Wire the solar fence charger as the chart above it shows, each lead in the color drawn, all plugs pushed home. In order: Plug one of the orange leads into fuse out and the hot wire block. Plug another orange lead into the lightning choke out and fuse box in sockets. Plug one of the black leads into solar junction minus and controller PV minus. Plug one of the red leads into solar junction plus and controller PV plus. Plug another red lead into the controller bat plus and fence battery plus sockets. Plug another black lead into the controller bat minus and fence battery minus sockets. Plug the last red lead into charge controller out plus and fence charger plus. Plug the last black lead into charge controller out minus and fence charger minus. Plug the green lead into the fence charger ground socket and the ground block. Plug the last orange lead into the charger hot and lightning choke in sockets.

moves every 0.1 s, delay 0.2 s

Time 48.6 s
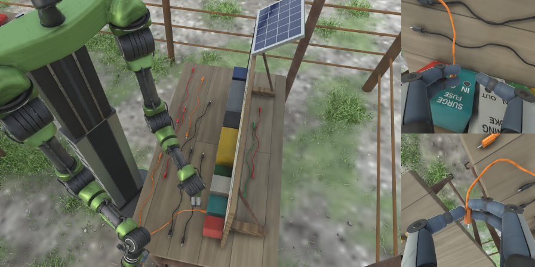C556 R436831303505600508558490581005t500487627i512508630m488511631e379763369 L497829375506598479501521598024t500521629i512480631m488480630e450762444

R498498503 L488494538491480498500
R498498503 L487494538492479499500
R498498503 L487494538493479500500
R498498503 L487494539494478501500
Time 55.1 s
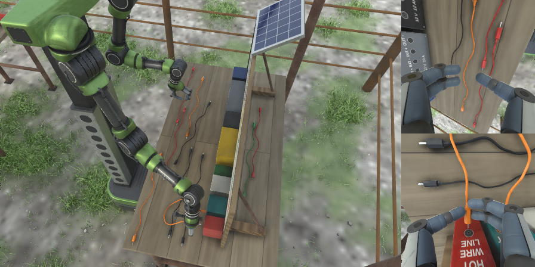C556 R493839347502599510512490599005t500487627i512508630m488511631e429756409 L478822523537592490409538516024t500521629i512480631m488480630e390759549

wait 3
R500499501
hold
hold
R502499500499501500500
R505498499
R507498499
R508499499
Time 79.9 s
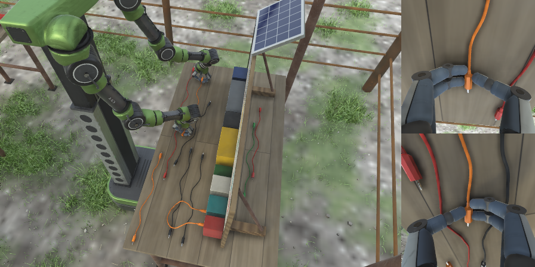C556 R477855485504600499595496470006t500488626i512511629m488512629e423760445 L504855593503600500402503519009t500515628i512491631m488488631e451757556

Lt500490495i500508495m500509495
hold
hold
R499495499 L498494499t500492496i500507496m500508496
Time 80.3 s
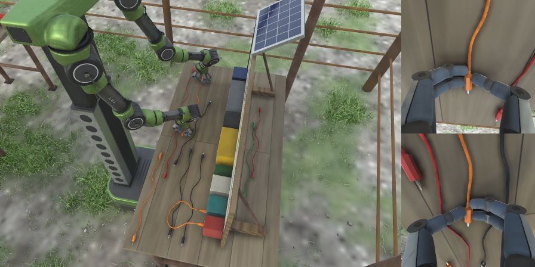C556 R477855485504600499595496470006t500489626i512511629m488512629e423760445 L504855592504600499402504519005t500513626i512491629m488489630e451757556

R500487500t500507497i500493497m500492497 L498486499t500492497i500507497
R501476503 L498475497t500493497
R501468506i500494497 L497468494i500506497m500508497
R500469506 L496469491
R499475505 L496474492
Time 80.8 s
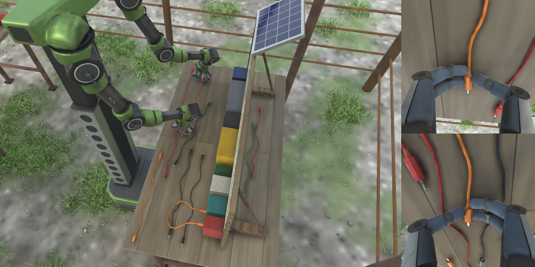C556 R477849486504600499595496470006t500488627i512511630m488512630e420761444 L504849592504600499402504519006t500513627i512491630m488489630e447759554

R500484504 L498483495
R500491503t500507497 L498491497
R500496501
Lt500493497
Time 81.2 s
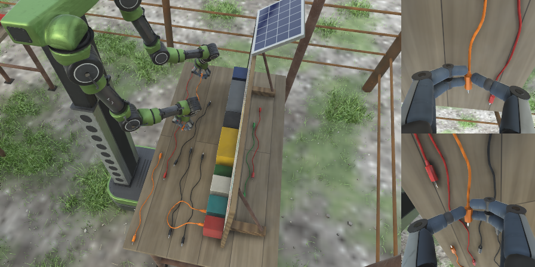C556 R477842488504600499595496470006t500488627i512511630m488512631e419761443 L503842590504600499402504519006t500513627i512491630m488489631e443760552

hold
hold
R500494484500494495500 L498494483500505498500
R502488470500487491500 L498488468500509495500
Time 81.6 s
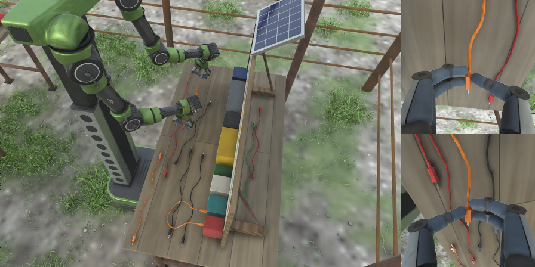C556 R477842488504600499595496470006t500488627i512511630m488512631e419761443 L503842590504600499402504519006t500513627i512491630m488489631e443760552

R503485458500483487500 L497484455501513493500
R504483455500482486500 L496483452501514493500
R504484455500482486500 L496484452500515493500
R505484456499482487500 L496484453500515493500
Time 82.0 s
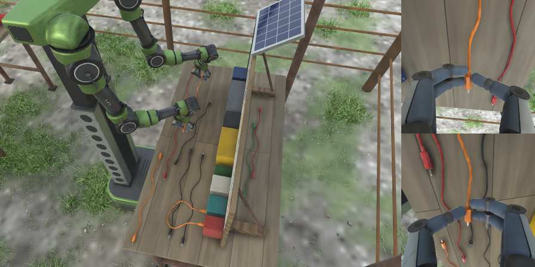C556 R479838478514599501598486484006t500488627i512511630m488512631e410763437 L503838579509600500405509530006t500513627i512491630m488489631e433763545

R505486455498481488500 L497486454499515493500
R506488454497480490500 L498488454499515494500
R505491452496479493500 L498491453499515495500
R504494451494479496500 L497493452499515497500
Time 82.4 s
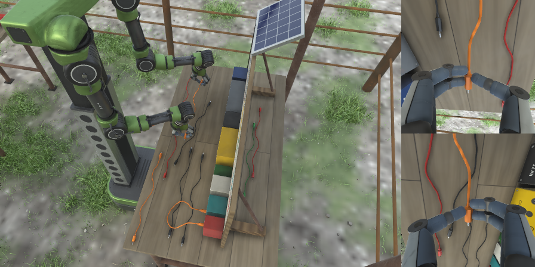C556 R482832463529596506596471506006t500488627i512511630m488512631e400764433 L503833562517599498413516547006t500513627i512491630m488489631e423764541

R504497449493479498500 L497496451499515498500
R504499449492479500500 L497498451498515500500
R505500451492480503500 L497499451498515500500
R505501453492480506500 L498500451498515501500
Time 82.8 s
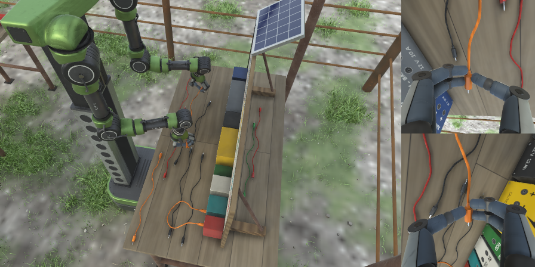C556 R484830446532594509589467531006t500488627i512511630m488512631e397764432 L503830546520598494424519562006t500513627i512491630m488489631e419764541

R506500455492481508500 L498500452498515501500
R506500456492481510500 L498500452498516501500
R506500456492481511500 L498500452498516500500
R506500456492481511500 L498500451498516500500
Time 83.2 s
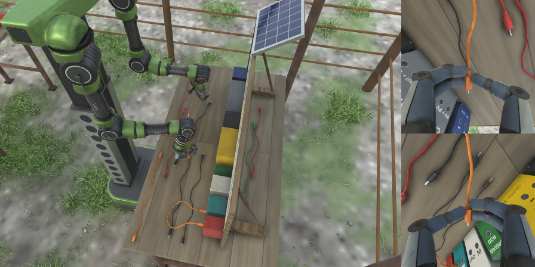C556 R486830429523597507580477555006t500488627i512511630m488512631e403764432 L503831528517598489436519574006t500513627i512491630m488489631e421764541

R505499455493481509500 L498500451498515501500
R505500454493480507500 L497499451499515501500
R505499452493480506500 L497499452499515501500
R505500452493479506500 L498500452498515500500
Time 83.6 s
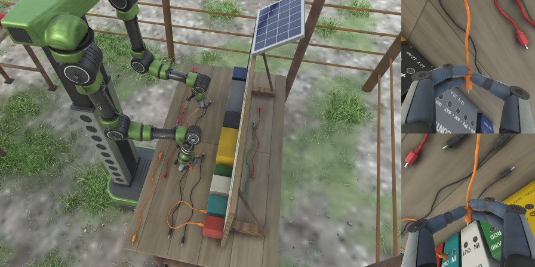C556 R489831413510599503567491573006t500488627i512511630m488512631e410763431 L503831511514598485451520585006t500513627i512491630m488489631e425764538

R506499452492479506500 L498500452498515501500
R506500453492479506500 L498500451498515501500
R506500453493479506500 L498499451499516501500
R506500453493479506500 L498500452499516500500
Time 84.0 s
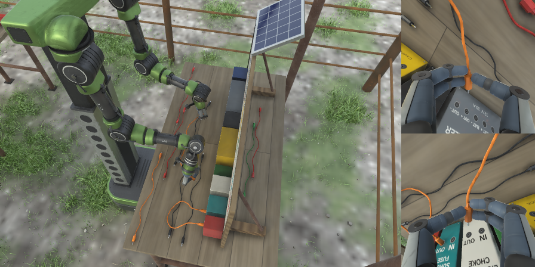C556 R491831394502600495544503590006t500488627i512511630m488512631e414763430 L502831491509598481469521593006t500513627i512491630m488489631e431763533

R506502453493479505500 L498499452498516500500
R508505456493481505500 L498500452498515500500
R510512467495486503500 L497499452498515501500
R511519481497492502500 L498499453499515501500
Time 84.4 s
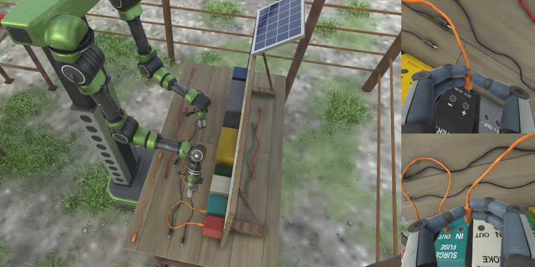C556 R493831379497599489523512597006t500488627i512511630m488512631e418762427 L502831476506598479485522596006t500513627i512491630m488489631e437761526

R510519492 L498499460499513501500
R507516498 L499499469499510500500
R504509500 L499500482499506500500
R502504501 L498499492
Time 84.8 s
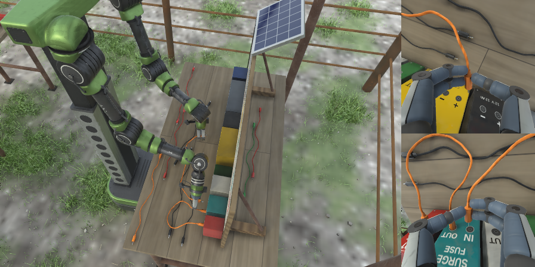C556 R497838372495599485513515598006t500488627i512511630m488512631e423760424 L502831459501597477503523597006t500513627i512491630m488489631e443758517

L499499498499501500500
hold
hold
hold
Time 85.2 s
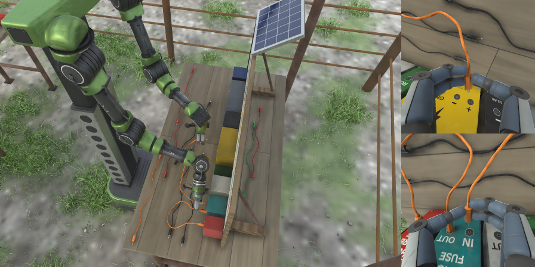C556 R498839372496599485513516598006t500488627i512511630m488512631e424760424 L502831457500597477505523597006t500513627i512491630m488489631e443757515

hold
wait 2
R499499503 L499499503
hold
hold
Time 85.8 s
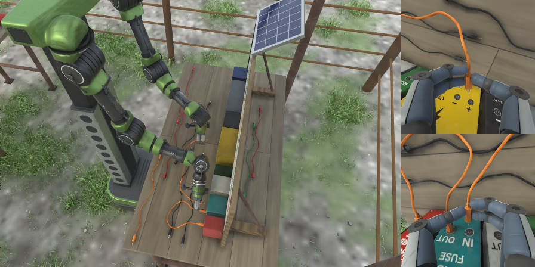C556 R498839372496599485513515598006t500488627i512511630m488512631e424760424 L502831457500597477505523597006t500513627i512491630m488489631e443757515

hold
hold
R503499500500499500500
R507499499
R509498498
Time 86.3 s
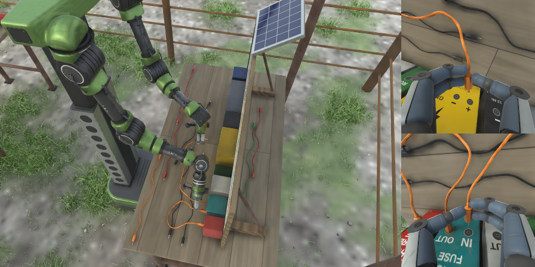C556 R499839372496599485513515598006t500488627i512511630m488512631e425760424 L502831457500597477505523597006t500513627i512491630m488489631e443757516

R509499499
R508498499
R507499499
R506499499
